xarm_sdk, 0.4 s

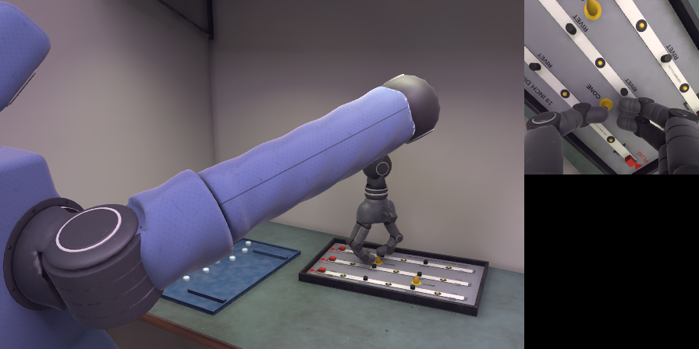R 922 -386 27, 1 -1 -100, -70 71 -1, 13, tips 0 -16 153, 15 20 160, -15 19 160. Base. Camera -411 -719 635, 86 44 -26, 44 -90 -3
arm.set_servo_cartesian([922.2, -385.8, 26.9, -179.5, 0.0, -135.3])
arm.set_gripper_position(72)
arm.move_thumb(0.0, -16.1, 152.9)
arm.move_index(15.2, 19.7, 159.9)
arm.move_middle(-15.2, 18.8, 159.8)
base.move(0.0, 0.0, 0.0)

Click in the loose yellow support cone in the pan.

arm.set_servo_cartesian([916.1, -374.3, 47.0, -180.2, -0.4, -135.2])
arm.set_gripper_position(188)
arm.move_thumb(0.0, -35.2, 168.0)
arm.move_index(15.2, 21.5, 159.9)
arm.move_middle(-15.2, 21.4, 159.7)
base.move(0.0, 0.1, 0.0)
